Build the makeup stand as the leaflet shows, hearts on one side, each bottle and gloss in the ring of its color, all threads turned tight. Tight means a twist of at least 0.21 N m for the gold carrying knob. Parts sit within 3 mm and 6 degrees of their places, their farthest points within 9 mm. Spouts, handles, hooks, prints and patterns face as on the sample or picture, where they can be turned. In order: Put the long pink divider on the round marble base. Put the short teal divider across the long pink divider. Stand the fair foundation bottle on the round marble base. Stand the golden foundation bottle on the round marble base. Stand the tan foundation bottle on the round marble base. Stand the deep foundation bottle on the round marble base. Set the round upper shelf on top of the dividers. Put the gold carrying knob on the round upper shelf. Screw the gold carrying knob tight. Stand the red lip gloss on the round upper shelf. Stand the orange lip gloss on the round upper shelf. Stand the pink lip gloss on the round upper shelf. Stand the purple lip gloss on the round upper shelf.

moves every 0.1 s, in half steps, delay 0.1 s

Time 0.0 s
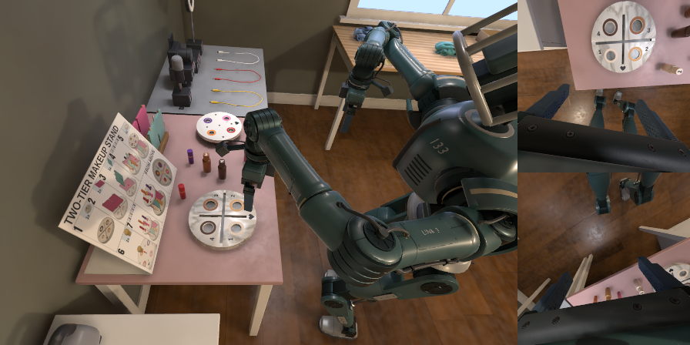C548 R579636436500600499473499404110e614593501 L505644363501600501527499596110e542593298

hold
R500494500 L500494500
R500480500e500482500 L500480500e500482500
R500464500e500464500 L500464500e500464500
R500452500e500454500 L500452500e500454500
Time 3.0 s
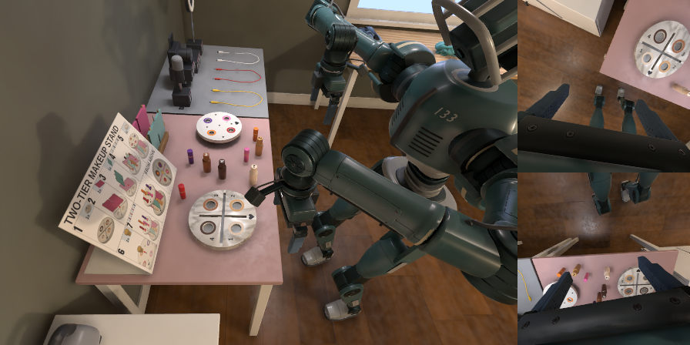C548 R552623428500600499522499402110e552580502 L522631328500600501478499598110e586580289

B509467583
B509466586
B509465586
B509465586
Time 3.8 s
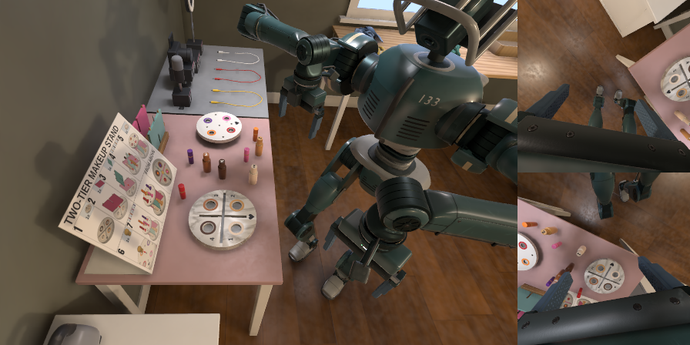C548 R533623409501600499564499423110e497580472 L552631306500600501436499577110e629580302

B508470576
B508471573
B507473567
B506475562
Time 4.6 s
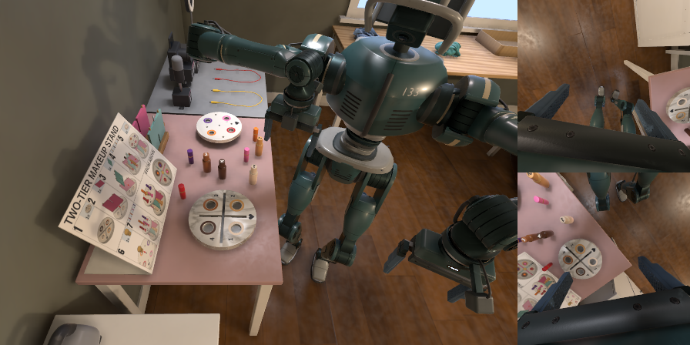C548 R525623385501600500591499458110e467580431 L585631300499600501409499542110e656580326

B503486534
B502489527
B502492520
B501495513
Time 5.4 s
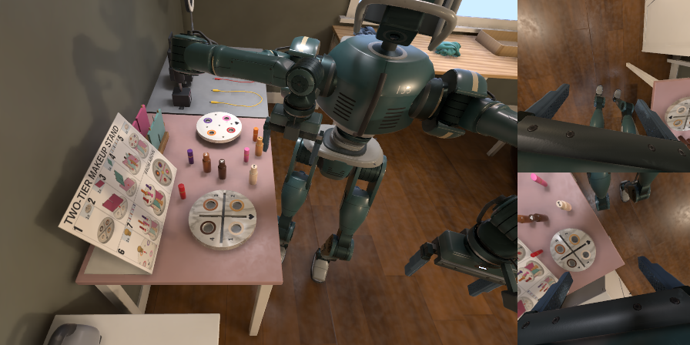C548 R525623378501600500595499470110e461580416 L595631301499600501405499530110e662580336

hold
R481504514500512500460
R459510529500526500460
R433516548500546500460
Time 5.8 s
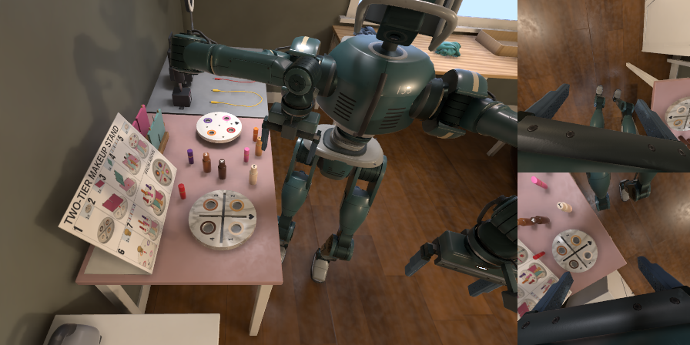C548 R524623379501600500594499467109e460581417 L596631301499600501405499531110e662580336

R420520560500564500460
R420520560500572500460
R427518553501574502460
R432518549501576502460
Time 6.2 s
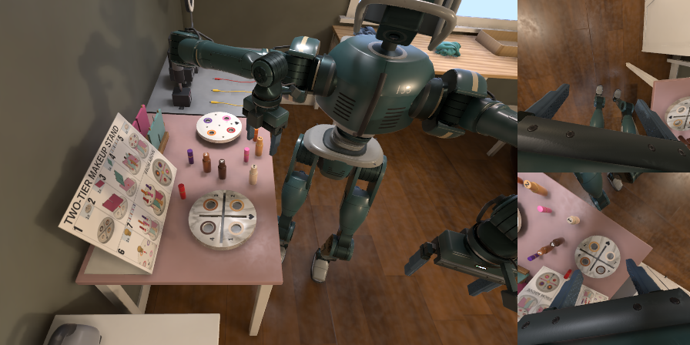C548 R508627390501600499572499431072e454588440 L595631302499600501405499531110e662580336

R435518547501578502465
R440514543501576502500
R443514541501576502500
R446514539500574503500
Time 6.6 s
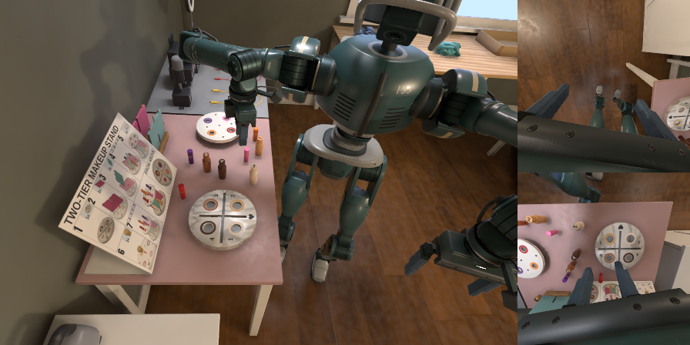C548 R493631401500600500516500401032e456596461 L595631301499600501405499530110e662580336

R446512539498576501500e528530569
R449512539500576500500e527530562
R450512536500576500500e527526552
R451512535501574502500e527512552
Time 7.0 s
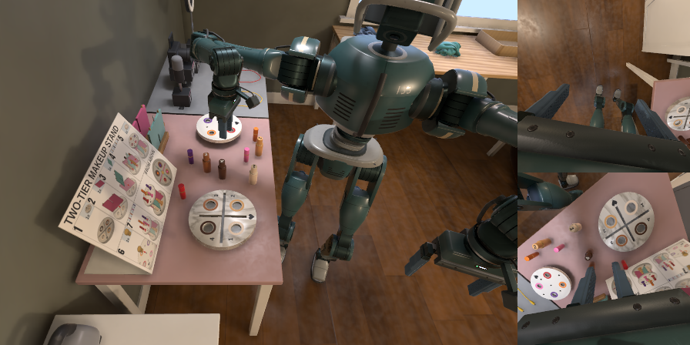C548 R482634410500600500461500408028e461602476 L595631301499600501405499530110e662580336

R453514534501576502500e530494555
R454514536501576502500e533476555
R456512534500574500500e533470550
R453510534498576501500e532474544
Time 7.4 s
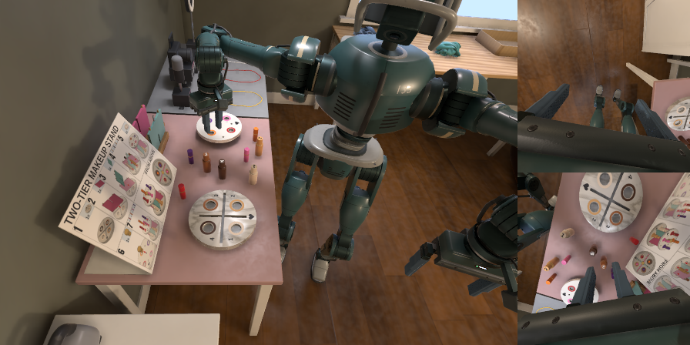C548 R473636416500600500422500437028e467602488 L595631301499600501405499531110e662580336

R455510533500574503500
R453512534501576502500
R455512533500576500500
R456512534500576500500
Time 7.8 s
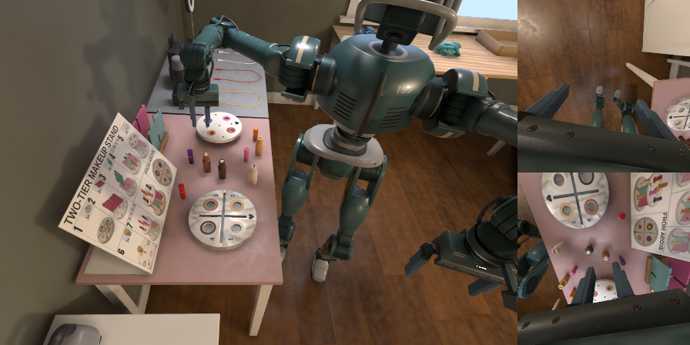C548 R462639424500600500400500496028e474598496 L595631301499600501405499530110e662580336

R456512534501576502500e517498517
R455512533501576502500e514500512
R455512533500576503500e515500514
R455512533500574503500e513498511
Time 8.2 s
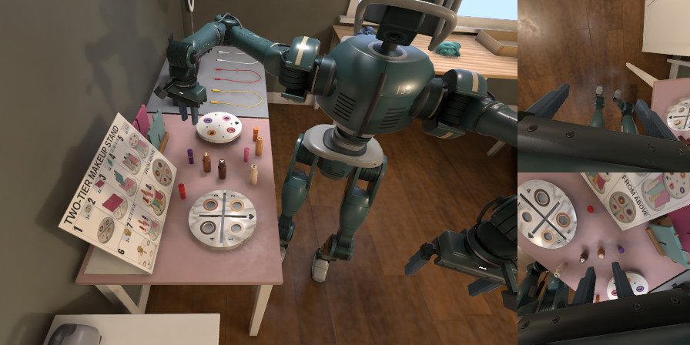C548 R452642431500600500414500551028e478597500 L595631301499600501405499530110e662580336

R455512533501574502500e510496510
R456512534500576500500e507500507
R453512534498576501500e507500507
R453512534500576503500e506496505
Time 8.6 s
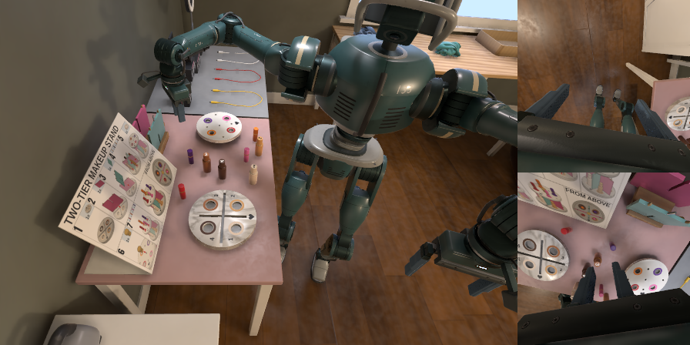C548 R444644437500600500448500585028e480597502 L595631301499600501405499531110e662580336

R452512537501576502500e500498500
R452512537501576502500e499500498
R450514536501576502500e499496498
R448514537501576502500e494502495
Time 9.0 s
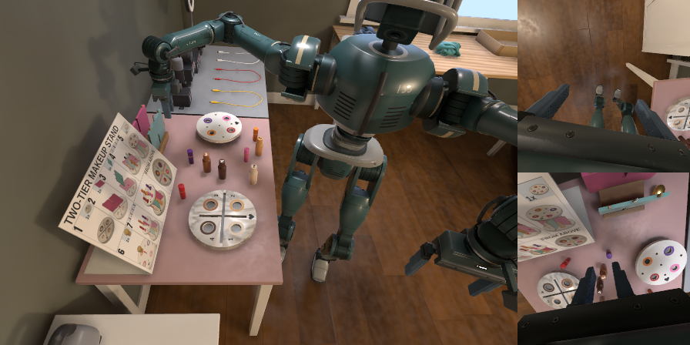C548 R432647446500600500509500600028e480596502 L595631301500600501405499530110e662580336

R448512537500576503500
R445514540500576503500
R443516544501576502500
R440514543501576502500e485506486
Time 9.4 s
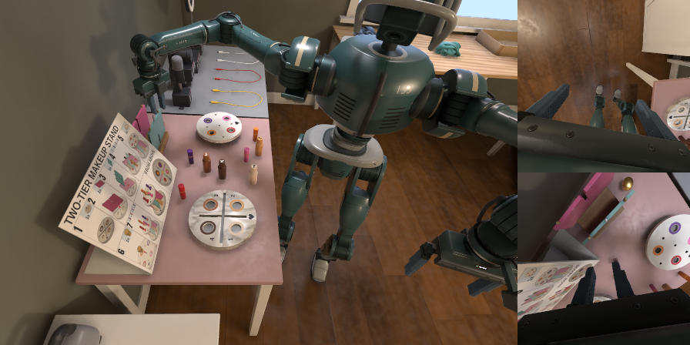C548 R420650454500600500561500580028e479596501 L595631302499600501405499531110e662580336

R435516547501576502500
R430520550501576502500
R428524554501574502500
R425530557501568502500
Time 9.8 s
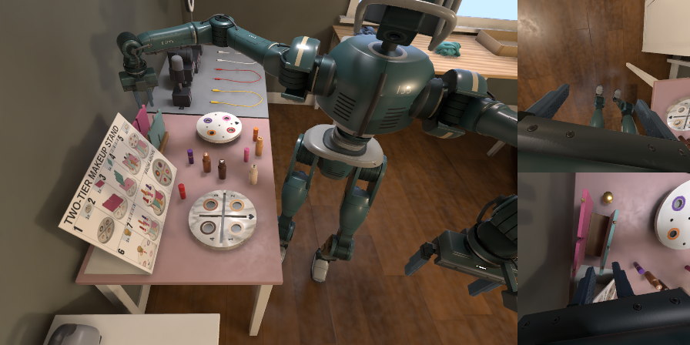C548 R406654465501600500594499534028e474597496 L595631301499600501405499530110e662580336

R430536553501558502500
R451540535502540503500e473516465
R479538515500520503500
R494522505
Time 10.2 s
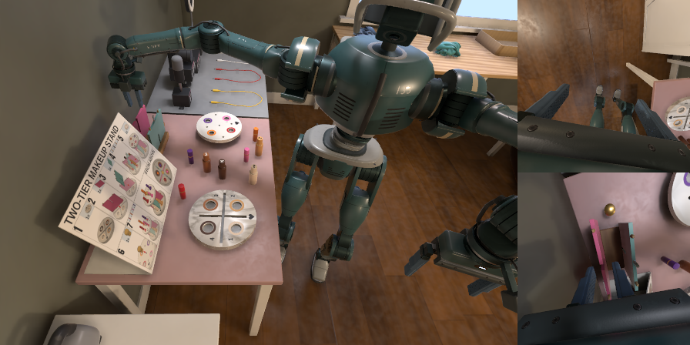C548 R394661473501600500600499499028e467599487 L595631301500600501405499530110e662580336

R498508501501500502500
hold
hold
R498516497
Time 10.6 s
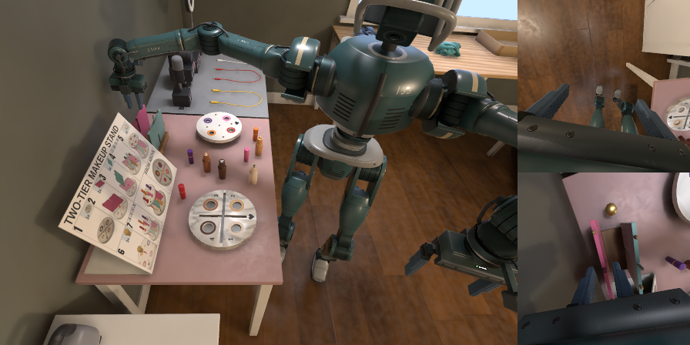C548 R393664474500600500600500496028e467599487 L595631301499600501405499530110e662581336

R495534494
R494548492
R496556495500502500500
R498558497
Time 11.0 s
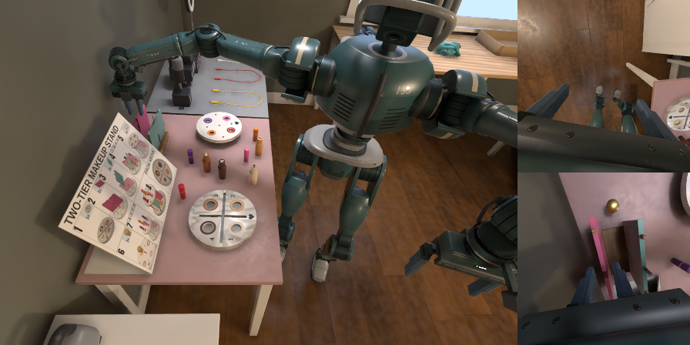C548 R393672473500600500600500496028e465600484 L595631301499600501405499531110e662581336

R500554500
R500552500
R500550500e490518480
R500550500
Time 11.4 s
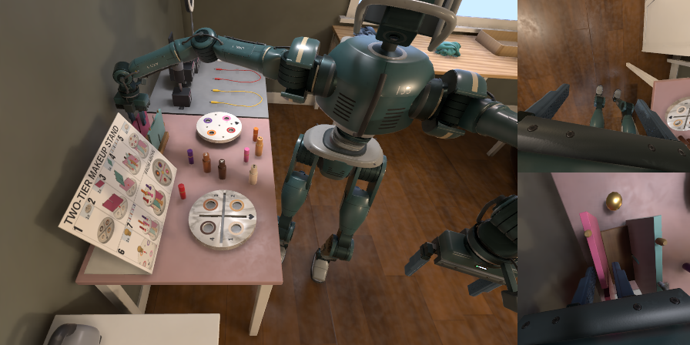C548 R393684472500600501600500495028e463603480 L595631301499600501405499531110e662581336

R500548500
R501536502500498500500e482496461
R500526500e478484452
R502522503500500500500
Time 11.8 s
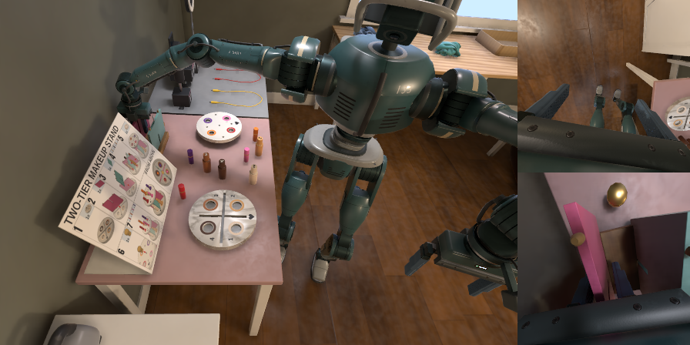C548 R393692472500600500600500496028e460604474 L595631301500600501405499531110e662580336

hold
R500504500
hold
R500502500500500500471
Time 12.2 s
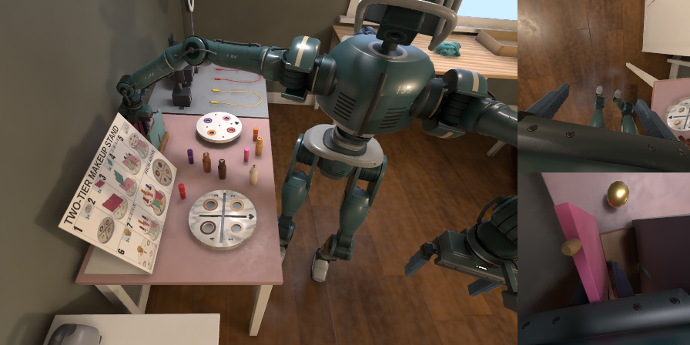C548 R392695472500600500600500496028e458603468 L596631301499600501405499530110e662580336

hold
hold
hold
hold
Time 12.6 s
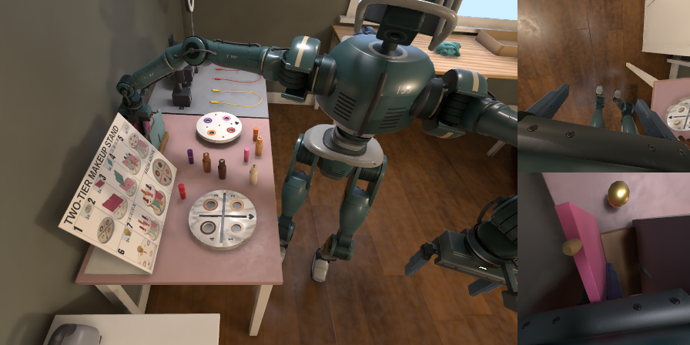C548 R392695472499600500600501496008e458603468 L595631301499600501405499530110e662580336

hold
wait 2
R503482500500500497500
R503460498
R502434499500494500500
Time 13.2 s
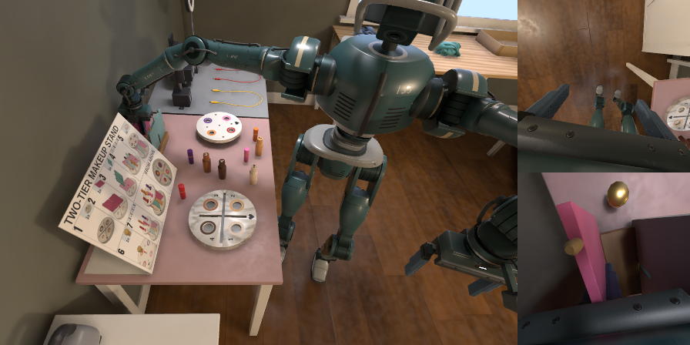C548 R392694472500600500600500496008e458603470 L595631301499600501405499530110e662580336

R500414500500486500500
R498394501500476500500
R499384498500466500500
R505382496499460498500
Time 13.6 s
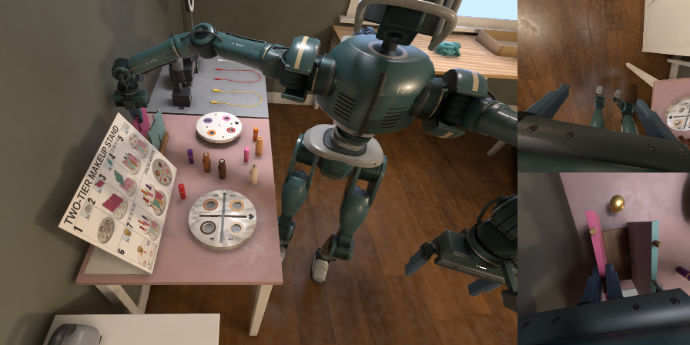C548 R392676472500600500600500506008e463598481 L595631301500600501405499530110e662580336

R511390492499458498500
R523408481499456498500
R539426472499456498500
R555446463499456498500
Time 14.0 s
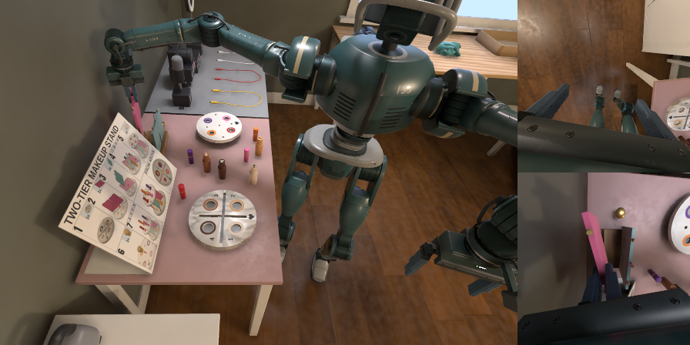C548 R395653471500600501593500536008e468592488 L595631301500600501405499530110e662580336

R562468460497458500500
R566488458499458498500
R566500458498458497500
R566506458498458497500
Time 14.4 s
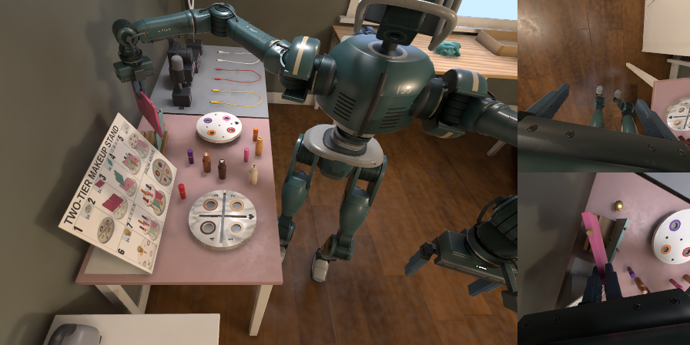C548 R407644463499600500577501563008e475587496 L595631301500600501405499530110e662580336

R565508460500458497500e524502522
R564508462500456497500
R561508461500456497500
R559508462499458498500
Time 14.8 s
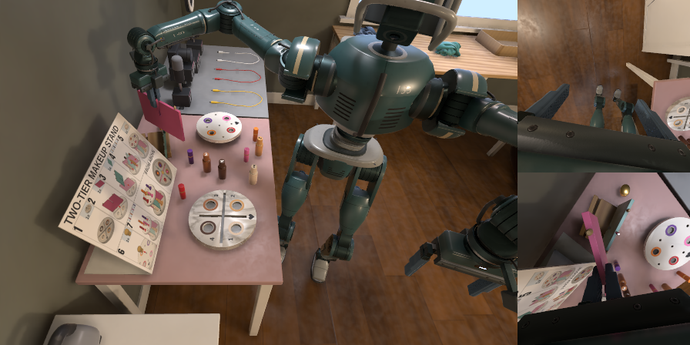C548 R421646454499600500554500584008e480587501 L595631301500600501405499530110e662580336

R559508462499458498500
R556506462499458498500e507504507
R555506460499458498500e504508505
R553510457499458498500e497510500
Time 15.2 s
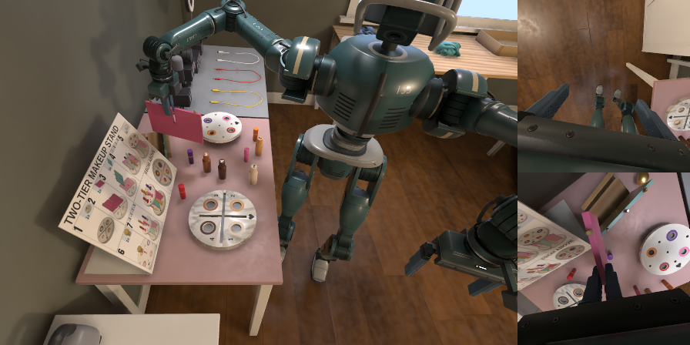C548 R434648447499600500524500597008e482586503 L595631301500600501405499530110e662580336

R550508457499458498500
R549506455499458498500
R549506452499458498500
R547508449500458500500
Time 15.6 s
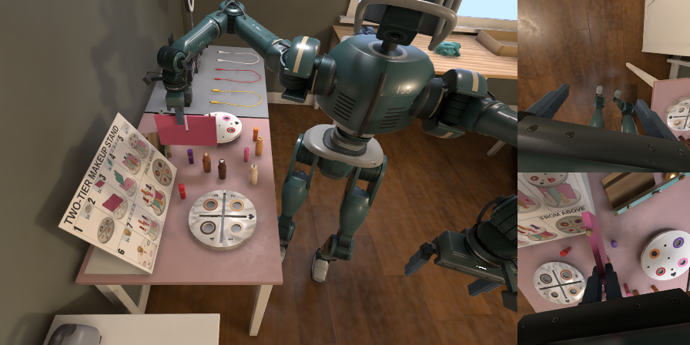C548 R444649438500600500497500600008e481587502 L595631301500600501405499531110e662580336

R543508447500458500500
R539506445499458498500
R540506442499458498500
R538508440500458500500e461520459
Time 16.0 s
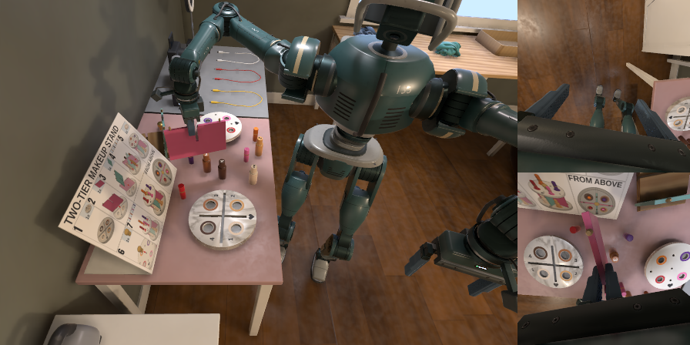C548 R455651426500600500462500592008e476588497 L595631301500600501405499530110e662580336

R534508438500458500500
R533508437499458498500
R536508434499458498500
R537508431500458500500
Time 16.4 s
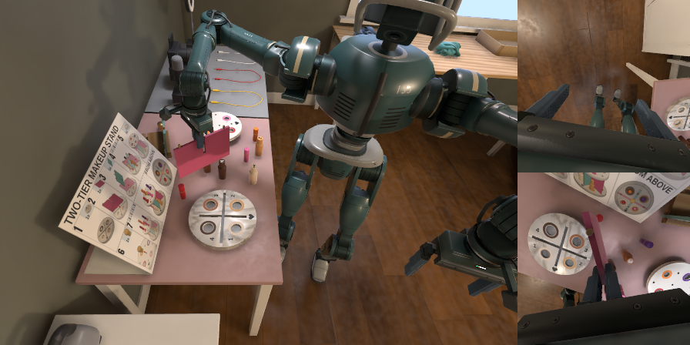C548 R462653413500600500435500576008e467592487 L595631301500600501405499530110e662580336

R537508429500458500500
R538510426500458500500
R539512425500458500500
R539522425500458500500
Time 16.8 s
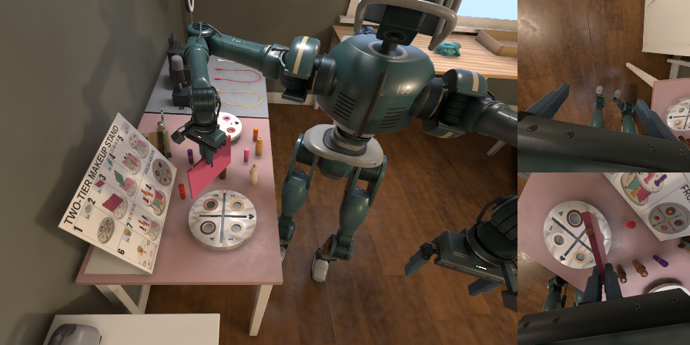C548 R470655398500600500414500552008e459596471 L595631301500600501405499530110e662580336

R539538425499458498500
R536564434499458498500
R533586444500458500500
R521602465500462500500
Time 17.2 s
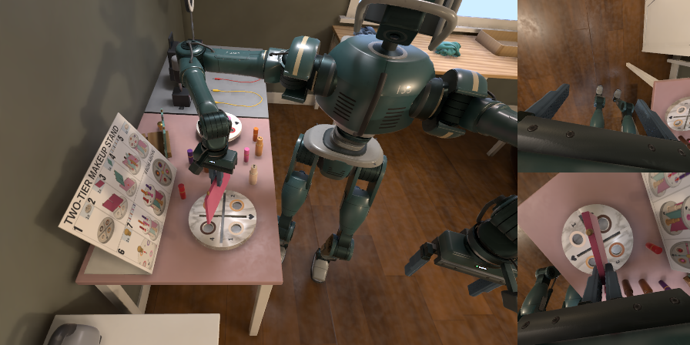C548 R478663382500600500403500523008e454603453 L595631301500600501405499530110e662580336

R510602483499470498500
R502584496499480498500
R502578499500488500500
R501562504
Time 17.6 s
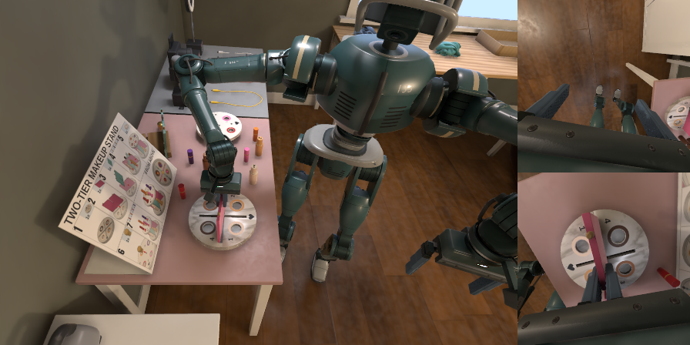C548 R481680377499600499400499502008e454609444 L596631302499600500405499531110e662580336

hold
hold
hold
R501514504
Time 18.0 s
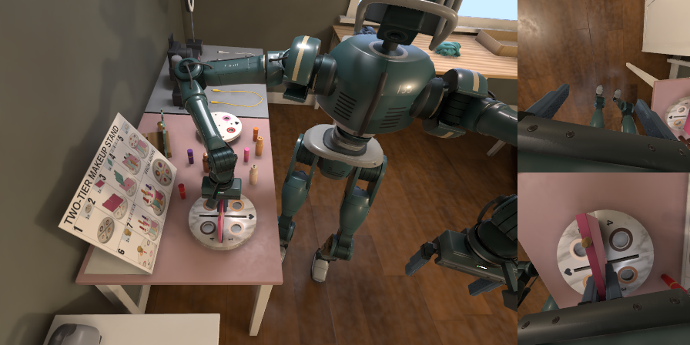C548 R481684376499600498400499501008e455611443 L596631302499600501405499530110e662580336

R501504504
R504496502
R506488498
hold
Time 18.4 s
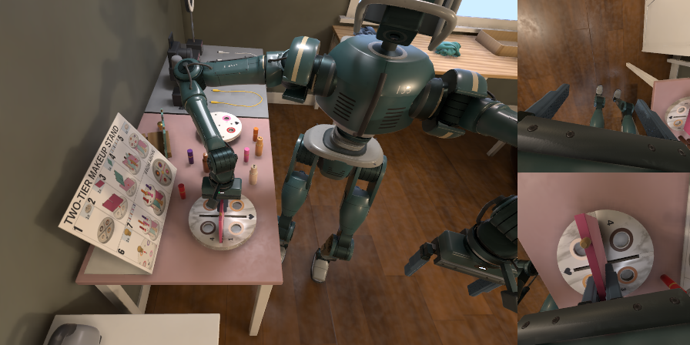C548 R482684376500600499400500499008e454611444 L595631301500600501405499530110e662580336

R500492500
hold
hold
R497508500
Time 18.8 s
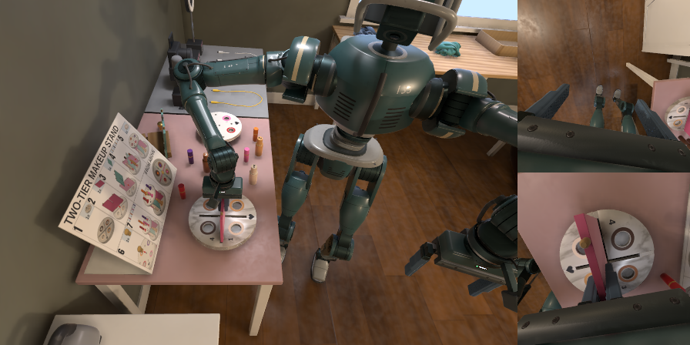C548 R482683376500600500400500499008e455611443 L595631301499600501405499530110e662580336

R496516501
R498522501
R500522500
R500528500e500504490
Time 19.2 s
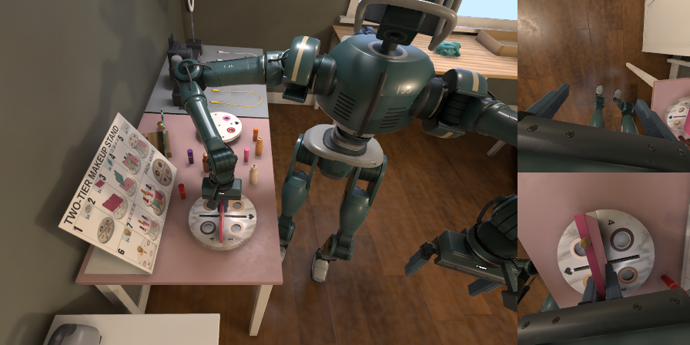C548 R482685376500600499400500499008e455611443 L595631302499600501405499531110e662580336

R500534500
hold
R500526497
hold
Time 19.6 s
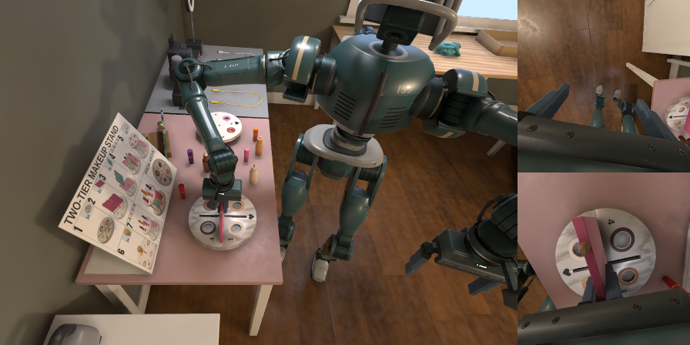C548 R482686376499600499400499499008e455611443 L596631302499600501405499531110e662580336

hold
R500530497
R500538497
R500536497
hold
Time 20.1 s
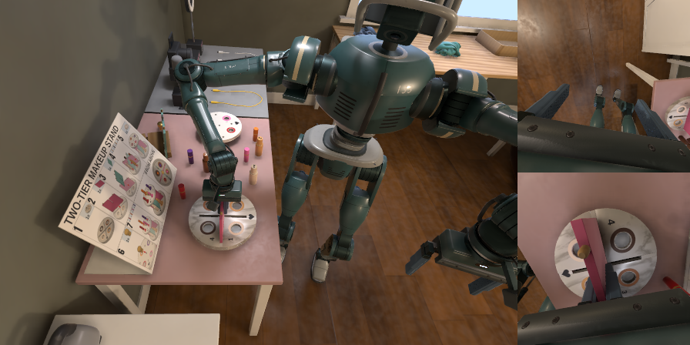C548 R482687376499600499400499499008e455611442 L596631302499600500405499530110e662580336

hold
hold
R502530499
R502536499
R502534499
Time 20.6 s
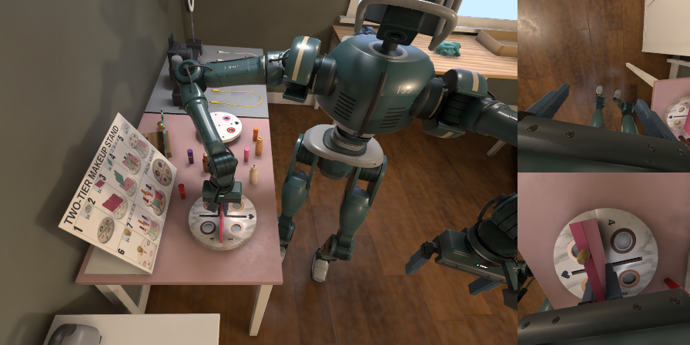C548 R482689376499600499400499499008e455612442 L596631302499600500405499530110e662580336

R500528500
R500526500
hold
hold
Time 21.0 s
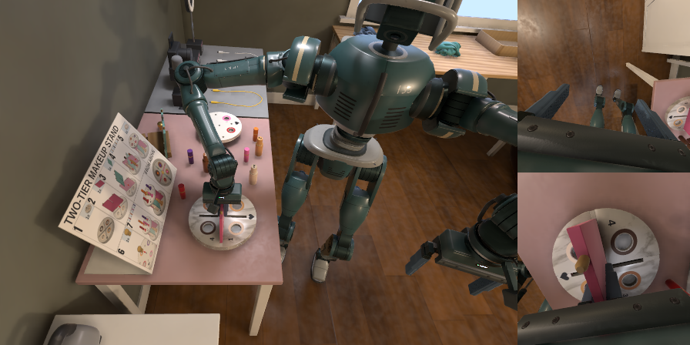C548 R482690376499600499400499499008e455612442 L596631302499600500405499530110e662580336

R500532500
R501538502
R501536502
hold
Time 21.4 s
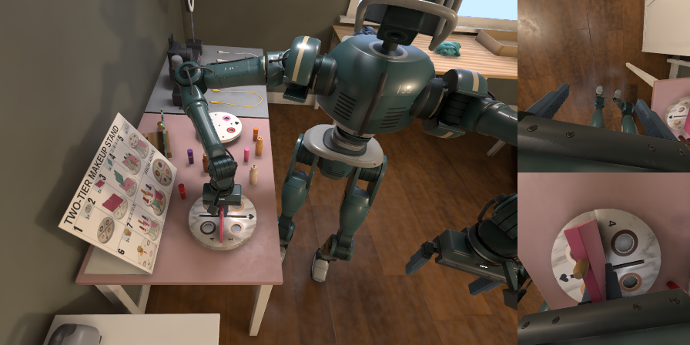C548 R482691376499600499400499499008e455613441 L596631302499600500405499530110e662580336

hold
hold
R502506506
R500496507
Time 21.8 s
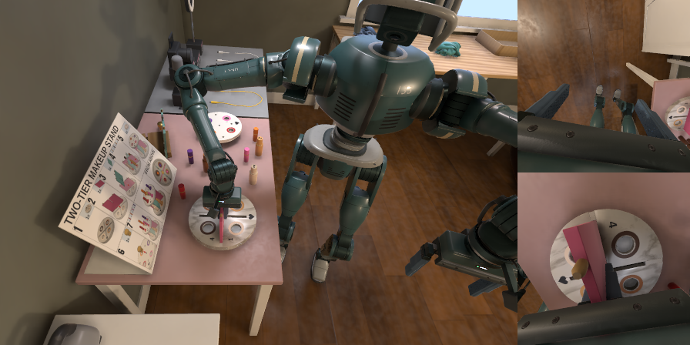C548 R482693375499600500400499499008e455614440 L596631301499600501405499530110e662580336

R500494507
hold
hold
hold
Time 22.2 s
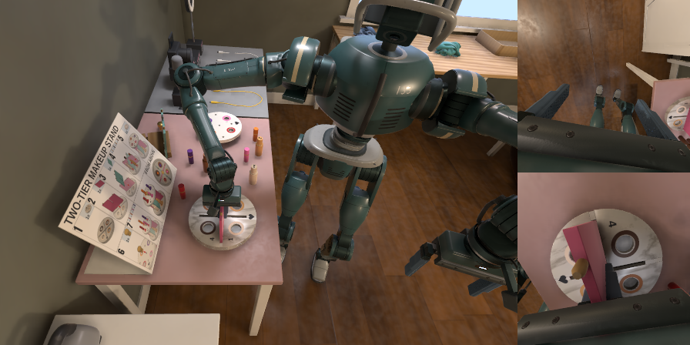C548 R482692375500600499400500499008e455613441 L595631301500600501405499530110e662580336

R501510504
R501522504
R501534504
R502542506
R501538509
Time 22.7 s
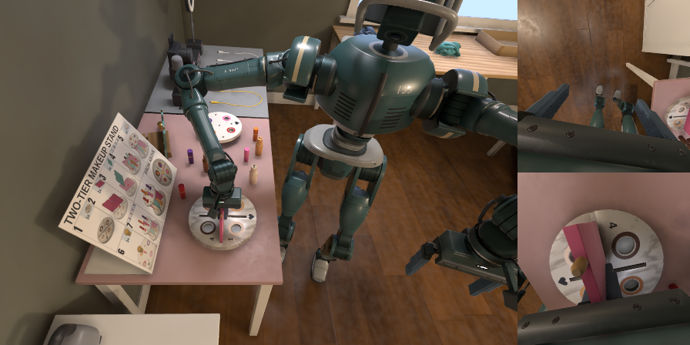C548 R482693375499600500400499499008e455614440 L596631302499600501405499531110e662580336

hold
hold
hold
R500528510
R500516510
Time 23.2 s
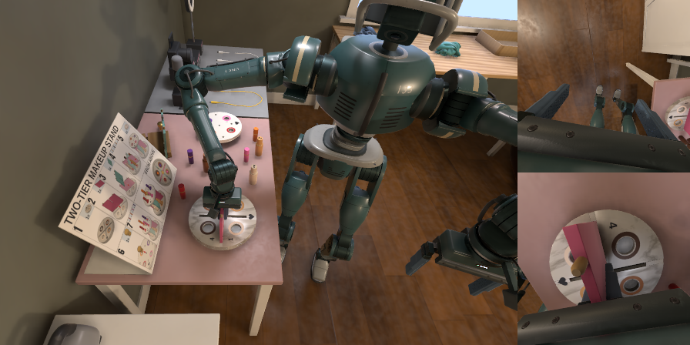C548 R482693375499600500400499499008e455614440 L596631302499600501405499531110e662580336

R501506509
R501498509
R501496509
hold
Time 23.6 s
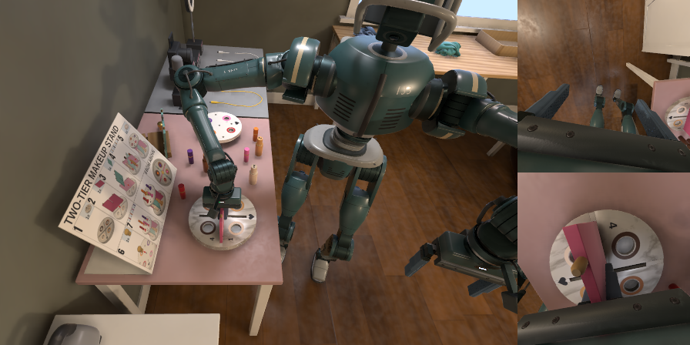C548 R482693375500600500400500499008e455614440 L595631301500600501405499530110e662581336

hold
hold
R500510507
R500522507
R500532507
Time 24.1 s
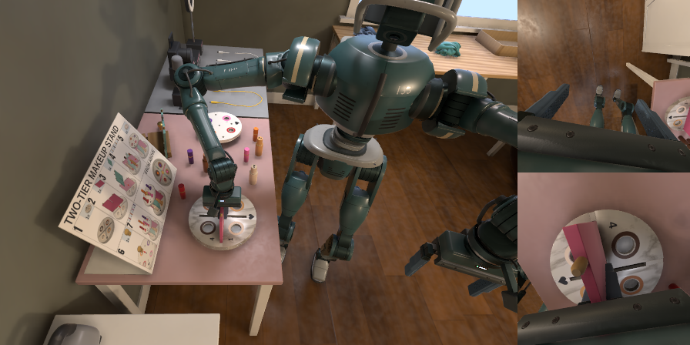C548 R482693375500600498400500499008e455613441 L595631301499600501405499531110e662580336

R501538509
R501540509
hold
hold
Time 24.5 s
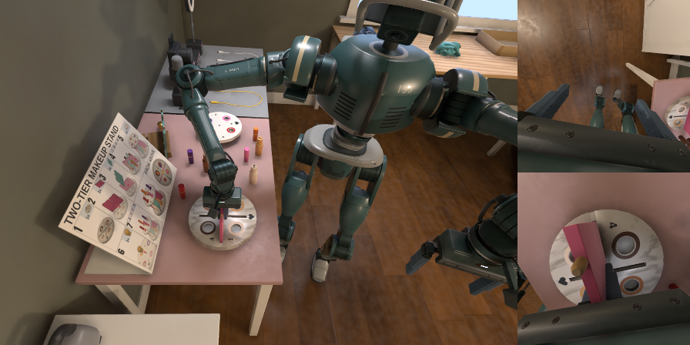C548 R482693375499600500400499499008e455614440 L596631302499600500405499531110e662580336

hold
R501522509502500499510
R500502507
R499480508
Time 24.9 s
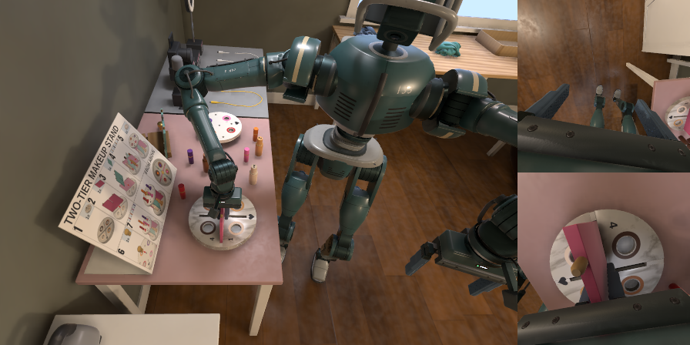C548 R482693375499600500400499499013e455614440 L596631302499600501405499530110e662581336

R499458506
R500432500
R500418497
R499418498500502500500
